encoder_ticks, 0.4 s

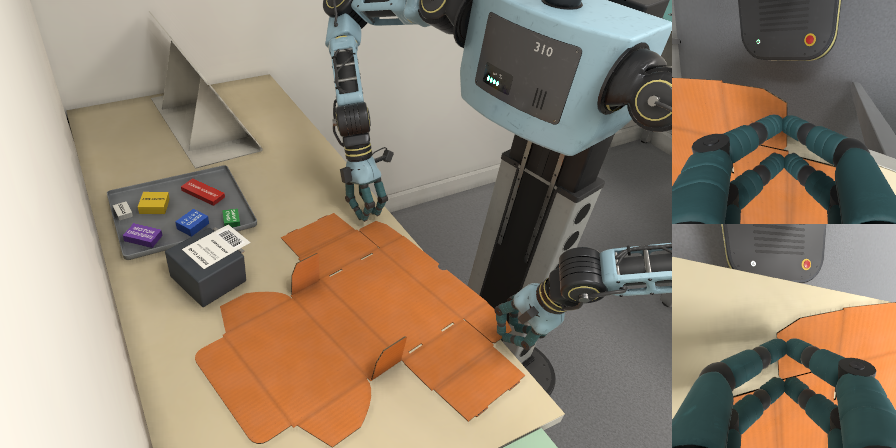R joints 29 78 -76 130 61 -47 -37, 270 -200 35, 1 35 -94, 1 94 35, 0, tips 19 -5 130, 19 8 131, -19 7 130, -19 -7 130. L joints 13 80 -58 129 66 -48 -44, 273 220 37, 0 -35 -94, 1 94 -35, 0, tips 18 5 130, 19 -8 130, -19 -6 130, -19 7 130. Torso joints 753. Base. Camera 966 541 858, -48 -59 -65, -79 61 3
2375,2932,1185,3526,2747,1508,1632,0,19,-5,130,19,8,131,-19,7,130,-19,-7,130,2193,2954,1385,3513,2799,1499,1542,0,18,5,130,19,-8,130,-19,-6,130,-19,7,130,753,0,0,2048

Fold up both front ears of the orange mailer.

2361,2912,1175,3497,2727,1523,1629,0,19,-3,129,19,5,129,-19,4,129,-19,-4,129,2183,2932,1374,3483,2780,1509,1534,0,18,3,129,19,-4,129,-19,-4,129,-19,4,129,753,0,0,2048
